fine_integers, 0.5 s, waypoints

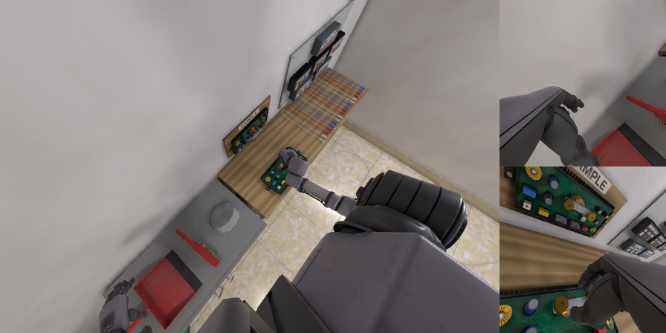R 301 -443 923, -1 0 -100, 78 -62 -1, 34, tips 15 22 125, 23 72 125, 5 72 125, -11 40 66, -27 38 59. L 345 373 1115, 6 7 -100, -98 17 -4, 96, tips 15 12 123, 26 -105 124, 5 -106 125, -16 -106 122, -40 -102 103. Base. Camera 197 -42 1805, 24 -27 -93, -75 -66 0
30072,-44260,92329,-28286,-13659,171,3438,1508,2223,12458,2269,7164,12536,500,7158,12474,-1128,3986,6608,-2714,3804,5914,34474,37291,111462,-19723,23327,231,9600,1503,1199,12308,2592,-10544,12443,500,-10620,12530,-1612,-10636,12167,-3973,-10203,10318,0,0,0

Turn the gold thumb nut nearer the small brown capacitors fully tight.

29917,-46801,92329,-20287,-24021,12,3484,1510,2230,12454,2284,7236,12536,500,7152,12477,-1141,3984,6618,-2716,3803,5923,34467,37260,111400,-19754,23229,292,9600,1500,1196,12309,2592,-10541,12444,500,-10618,12530,-1612,-10636,12167,-3972,-10202,10319,-11,15,0
